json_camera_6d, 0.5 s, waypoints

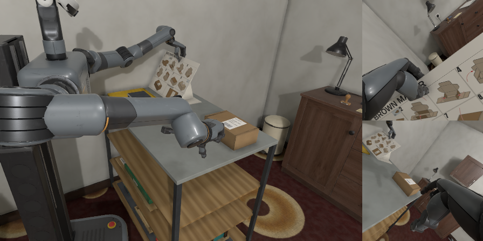R 98 75 804, 19 65 74, 51 -71 49, 53, tips 17 -1 124, 28 94 125, 6 44 75, -13 40 67. L -2 -415 1624, 6 85 53, -84 33 -43, 5, tips 17 -34 123, 24 -57 125, 6 -54 124, -14 -57 121. Base. Camera 1447, 5 -89 -46
{"right": {"position": [0.098, 0.075, 0.804], "rotation": [-0.836, -0.284, 0.470, 0.514, -0.707, 0.486], "gripper": 0.053, "thumb": [0.017, -0.001, 0.124], "index": [0.028, 0.094, 0.125], "middle": [0.006, 0.044, 0.075], "ring": [-0.013, 0.040, 0.067]}, "left": {"position": [-0.002, -0.415, 1.624], "rotation": [0.544, 0.416, -0.729, -0.837, 0.334, -0.434], "gripper": 0.005, "thumb": [0.017, -0.034, 0.123], "index": [0.024, -0.057, 0.125], "middle": [0.006, -0.054, 0.124], "ring": [-0.014, -0.057, 0.121]}, "base": [0.000, 0.000, 0.000]}

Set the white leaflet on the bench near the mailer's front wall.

{"right": {"position": [0.098, 0.075, 0.804], "rotation": [-0.836, -0.284, 0.470, 0.514, -0.707, 0.486], "gripper": 0.054, "thumb": [0.016, -0.002, 0.123], "index": [0.028, 0.094, 0.125], "middle": [0.006, 0.044, 0.075], "ring": [-0.013, 0.040, 0.067]}, "left": {"position": [-0.019, -0.419, 1.610], "rotation": [0.543, 0.417, -0.729, -0.837, 0.336, -0.432], "gripper": 0.000, "thumb": [0.018, -0.044, 0.121], "index": [0.023, -0.050, 0.123], "middle": [0.006, -0.053, 0.123], "ring": [-0.013, -0.056, 0.121]}, "base": [0.000, 0.000, 0.000]}
